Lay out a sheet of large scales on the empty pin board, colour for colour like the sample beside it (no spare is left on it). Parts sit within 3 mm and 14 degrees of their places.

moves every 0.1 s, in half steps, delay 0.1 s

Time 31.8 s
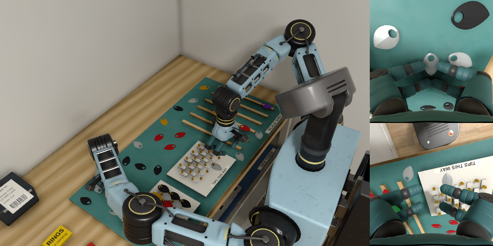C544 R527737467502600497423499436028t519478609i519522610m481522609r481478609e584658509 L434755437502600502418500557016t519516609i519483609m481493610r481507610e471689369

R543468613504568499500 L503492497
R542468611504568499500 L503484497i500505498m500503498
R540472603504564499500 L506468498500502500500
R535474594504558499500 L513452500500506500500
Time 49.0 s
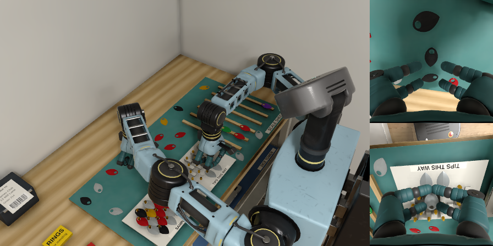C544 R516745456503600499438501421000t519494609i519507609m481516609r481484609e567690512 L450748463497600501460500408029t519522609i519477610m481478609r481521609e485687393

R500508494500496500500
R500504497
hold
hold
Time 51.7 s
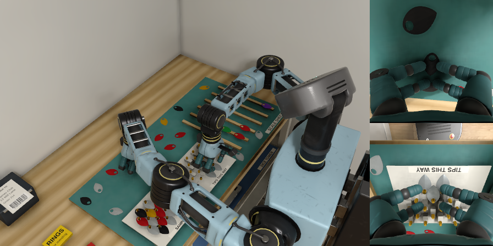C544 R515746457503600498442500419027t519478609i519521609m481522609r481478609e567691512 L450755463497600501453500412016t519515609i519484609m481491609r481509609e485691393

R461486636e541490515 Li500501500m500501499r500500499
R459494643501496502500e532492510 L503500497t500498499i500504498m500502497r500498497
R456498645503496500500e521496506 L503496497m500502497
R455498648503496500500e508498503 L502490496t500497499r500497498
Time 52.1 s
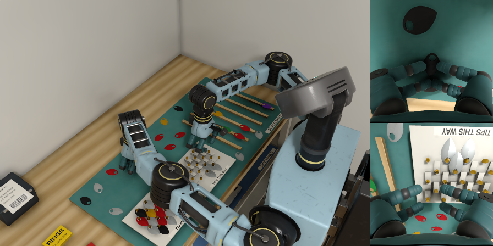C544 R509743476503600497444500417027t519478609i519522609m481522609r481478609e574690515 L450755463497600501453500412016t519516608i519484608m481493609r481507609e485691393

R457498647503496500500e497500500 L502482496
R457498647501496502500e485500497 L505464496500504500500
R457500644501496502500e474500494 L512448495500514500500
R457500644e460500490 L530436493500542500500
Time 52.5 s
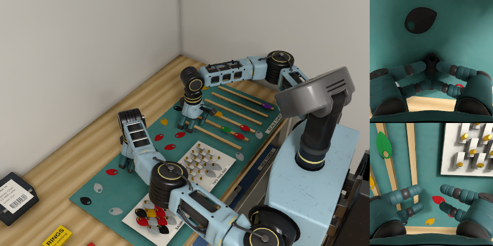C544 R501743500503600497445500416027t519478609i519522609m481522609r481478609e575689515 L450753463497600501453500412015t519515609i519484608m481494608r481507608e485689393

R457500641504496502500e449500483 L551436488500574500500
R461504630504496502500e442500478 L571450484500598500500
R465508614e434502475 L581468481500612500500
R475518587e441508474 L587484479499618498500
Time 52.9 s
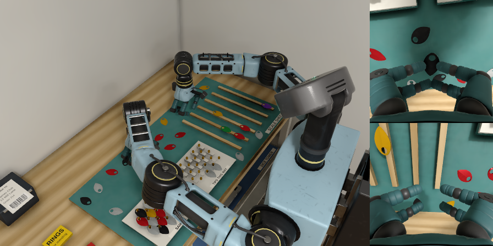C544 R494743522503600497447499415027t519478609i519522609m481522609r481478609e568689513 L456744463497600502428500430015t519515609i519484608m481494608r481507608e481683388

R482526562e449510477 L588492477499620498500
R490526535 L590498476499622498500
R495522515 L589498472499622498500e488490476
R500514503503498500500 L589500469499620498500
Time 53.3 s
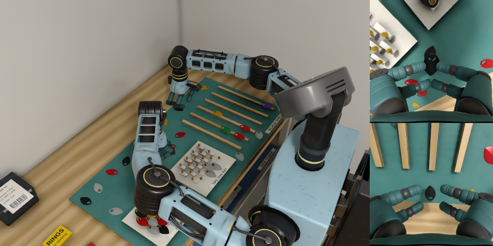C544 R490746534503600497448499415027t519478609i519522609m481522609r481478609e561690509 L470742460499600503401499487015t519515609i519484608m481494608r481507608e477680382

L589498466499620498500
L588500462499620498500
L587500460499620498500
L583500458499620498500
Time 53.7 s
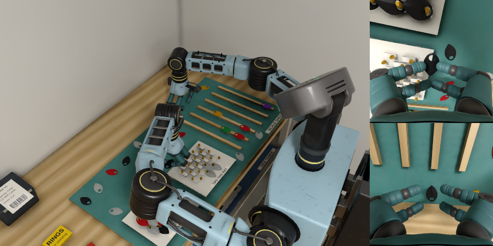C544 R490748535503600498449500414027t519478609i519522609m481522609r481478609e560691509 L484742456501600503414499551015t519515609i519484608m481494608r481507608e475679378

L579500457499620498500
L577498455499620498500
R500498497 L573498453499620498500
L570500453499618498500
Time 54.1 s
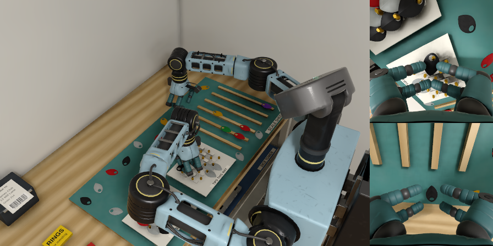C544 R490748535503600498449500414027t519478609i519522609m481522609r481478609e560691509 L497742450502600501462500593015t519515609i519484608m481494608r481507608e474679376

L566502454499616498500
L559506458499606498500
L550510463499594498500
L538518470499574498500
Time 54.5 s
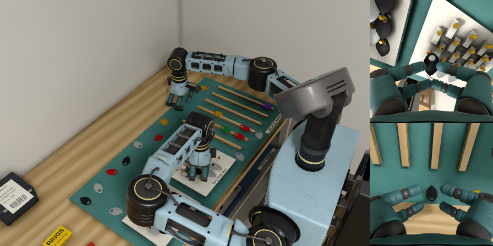C544 R490748535503600498449500414027t519478609i519522609m481522609r481478609e560691509 L507742443503600499524500597015t519515609i519484608m481494608r481507608e473680374

L526526478499554498500
L517526486502534499500
L509520492
L505512496
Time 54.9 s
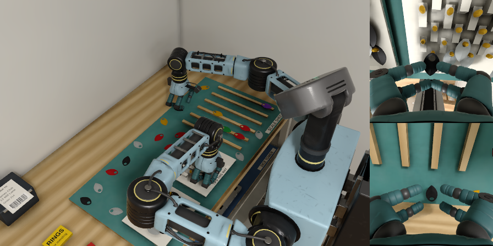C544 R490748535503600498449500414027t519478609i519522609m481522609r481478609e560691509 L513746439503600498556500583015t519515609i519484608m481494608r481507608e473682375

L502506496500502500500
hold
hold
hold
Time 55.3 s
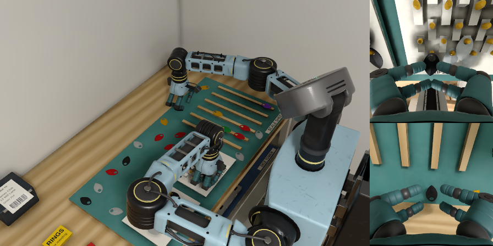C544 R490748535503600498449500414027t519478609i519522609m481522609r481478609e560691509 L513747439503600498559500581015t519515609i519484608m481494608r481507608e473683375

hold
hold
L500500500
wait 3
R502514496i500499500r500501500 L500500500500494500500
R502528496t500502499i500497499m500497499r500503499 L498502501500490500500
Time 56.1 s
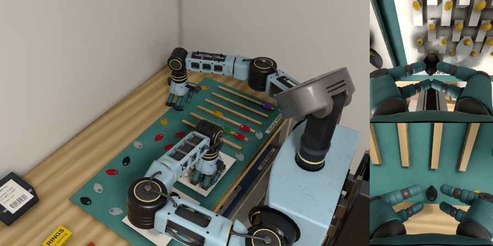C544 R490748535503600498449500414027t519478609i519522609m481522609r481478609e560691509 L513748439503600498559500581015t519515609i519484608m481494608r481507608e473683375

R502536496t500501500i500499500m500499500r500501500 L497504503500488500500
R500532497t500502499i500497499m500497499r500503499 L497504503500490500500
R502524496t500500501i500500501m500500501r500500501 L498504501
R502516496t500501500 L500504500
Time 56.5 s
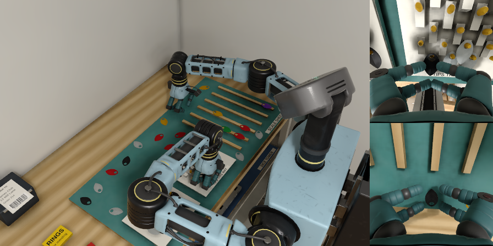C544 R490753535503600498449500414024t519479609i519520609m481521609r481480609e560693509 L512748440503600498554500584015t519515609i519484608m481494608r481507608e473684375

R502508496t500500501m500500501 L502508499
Ri500501500 L500512497
L500514497
L500512497
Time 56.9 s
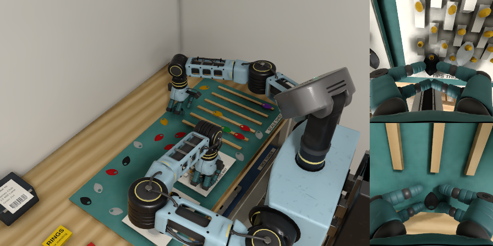C544 R490755535503600498449500414024t519480609i519520609m481520609r481480609e560694508 L512749440503600498553500585015t519515609i519484608m481494608r481507608e473684376

hold
hold
Rr500500499
Rr500500499
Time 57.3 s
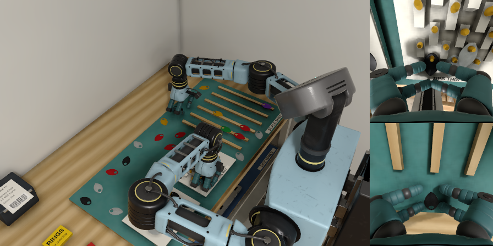C544 R490755535503600499449500414025t519480609i519520609m481520609r481480609e560694508 L512751440503600498553500585015t519515609i519484608m481494608r481507608e473685376

Rr500499500
Rr500500501
Rt500505500i500495500m500495501r500504501 Li500504498
Lt500500499i500502499m500498500r500502500
Rt500505500i500495500m500495500r500505500 Lt500504500i500498500m500490501r500510501
Rt500505500i500495500m500495500r500505500 L500496497t500506500i500495500m500485501r500515501
Rt500505500i500495500m500495500r500505500 L499492498t500506501i500494501
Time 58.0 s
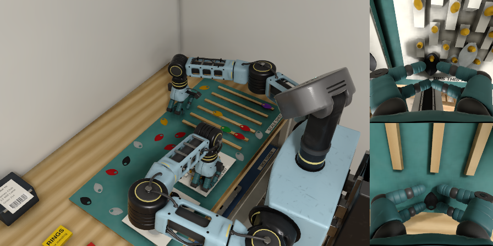C544 R490755535503600499449500414016t519484609i519516609m481516609r481483609e560694508 L512751440503600498553500585016t519516608i519484608m481491608r481509608e473685376

Rt500505500i500495500m500499500r500501500 L499478498
Rt500505500i500495500m500500499r500500499 L490462495500498500500m500496500
Rt500505500i500495500m500500499r500500499 L463454487498492494500
Rt500505500i500495500 L431454475494484490500
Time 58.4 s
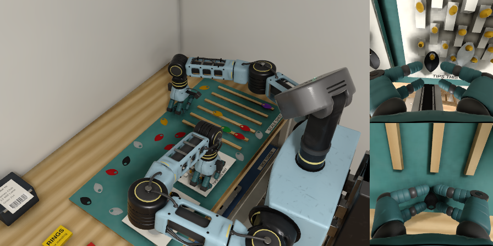C544 R490755535503600499449500414005t519490609i519511609m481516609r481483609e560694509 L512748440503600498553500585027t519522609i519478609m481479609r481521609e473684375

Rt500504500i500495500 L401464464493478485500e474490430
Rt500501499i500499499m500498500r500502500 L384478457490476482500
Rt500500498i500499498m500497499r500503499 L375488454490474482500
R502496499 L372494454490474479500
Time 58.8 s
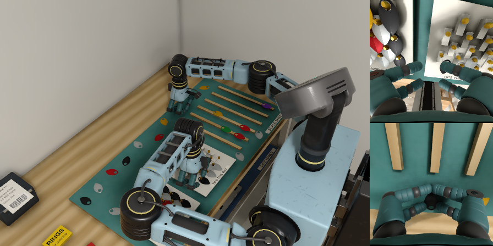C544 R490755535503600499449500414000t519494610i519507610m481516609r481483609e560694508 L499742436510599496545500589028t519522609i519478609m481478609r481522609e470682366

R502492499 L370496453492474481500
R502482496 L372496454492474481500
R505466490 L370496453492474481500
R510450481500502500500 L372496454493474480500
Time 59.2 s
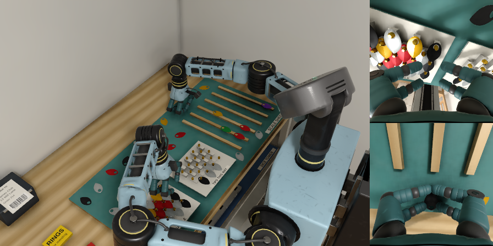C544 R490754535503600498449500414000t519493608i519507608m481516609r481483609e560694508 L479741428522597493531499595028t519522609i519478609m481478609r481522609e468684355

R525442455 L375496454494474481500
R542442422e563476531 L379498456496474483500
R557458394500504500500e577482532 L390502460497478484500
R565474376e579488528 L405508465497480487500
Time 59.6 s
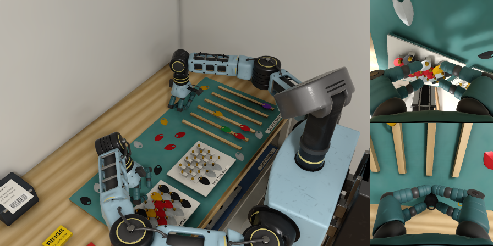C544 R492747530503600499448500415000t519493608i519507608m481516609r481483609e566691512 L459741421534594494518500598028t519522609i519478609m481478609r481522609e467687352

R572490368499504498500 L427518473498486488500
R572496365497504500500 L450526482498490494500
R572500362496504498500 L472526489
R572500362496504498500 L488520495
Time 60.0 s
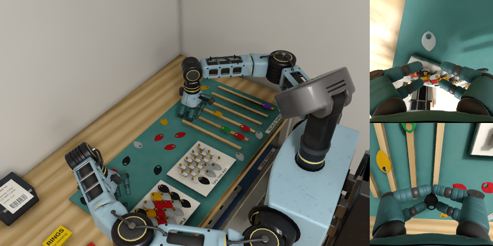C544 R503743510502600500446501416000t519493608i519507608m481516609r481483609e578689516 L446743416542591497508500600028t519522609i519478609m481478609r481522609e467689355

R572500362497504497500 L497514497
R572500362499504498500e520498504 L500508497500500500500
R571500364499504498500e510496502
R569500368497504500500
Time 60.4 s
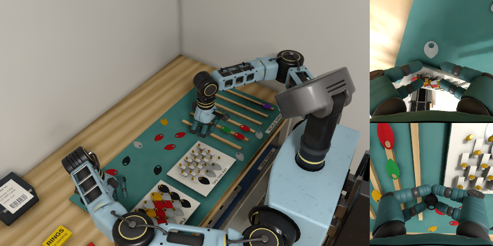C544 R514743490502600500444501417000t519493608i519507608m481516609r481483609e584690517 L445746416542591497507500600028t519522609i519478609m481478609r481522609e468690356

R564502377496504498500
R558506393
R545512414
R534518435499502498500
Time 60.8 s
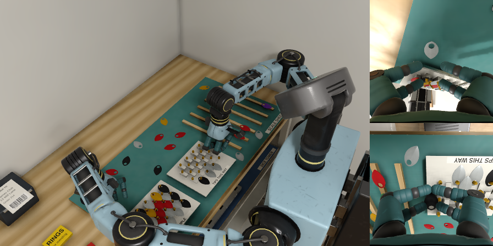C544 R524744471502600499442500418000t519493608i519507608m481516609r481483609e584690517 L445746416542591497507500600028t519522609i519478609m481478609r481522609e468690356

R520518459
R513516478
R505512490
hold
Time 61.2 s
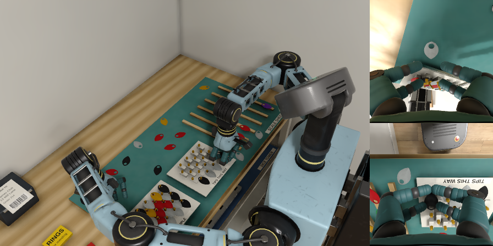C544 R528746463503600499442501419000t519493608i519507608m481516609r481483609e581691517 L444746416542591497507500600028t519522609i519478609m481478609r481522609e468690356

R502504499
hold
hold
hold
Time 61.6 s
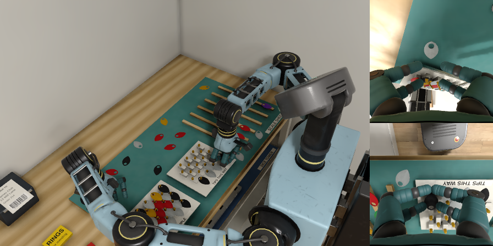C544 R529748462503600498442500419000t519493608i519507608m481516609r481483609e581692517 L445746416542591497507500600028t519522609i519478609m481478609r481522609e468690356

hold
hold
hold
L503498500
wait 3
R503502500 L506518498501502510500t500499500i500501500m500501500
R503506500 L507534496503504519500t500498499i500503499m500503499r500497499
R503512500 L507542496503504519500t500499500i500501500m500501500r500499500
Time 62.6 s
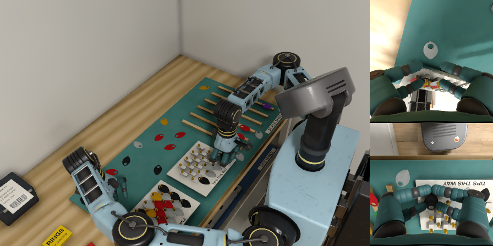C544 R529748462503600498442500419000t519493608i519507608m481516609r481483609e582692517 L445747416540591497508500600027t519521609i519478609m481478609r481522609e468690356

R503516500 L505536496t500498499i500503499m500503499r500497499
R503516500 L503528497t500499500i500500501m500500501r500500501
R503514500 L502520499
R502510499 Li500499500m500499500
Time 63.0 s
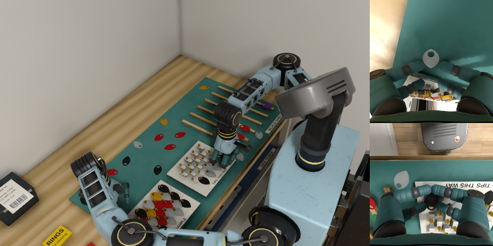C544 R529750463503600498442500419000t519493608i519507608m481516609r481483609e582693517 L445753416534594497509500600023t519520609i519480609m481480609r481520609e467692353

Lt500501500
hold
Lt500501501
Li500500501
hold
Lt500496501i500504501m500505500r500495499
Rt500497500i500503500m500500499r500501499 Lr500495500
